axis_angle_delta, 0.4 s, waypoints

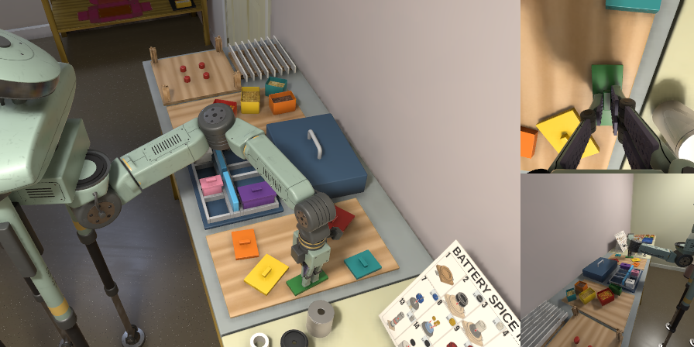R 750 -134 38, 0 0 -100, 45 -89 0, 11. Base. Camera 602 -815 1082, 3 71 -70, 100 -5 -1

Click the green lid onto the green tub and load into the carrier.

position: -0.6 1.5 4.5; rotation: -0.06 -0.08 -1.00 0.5; gripper: 0.0
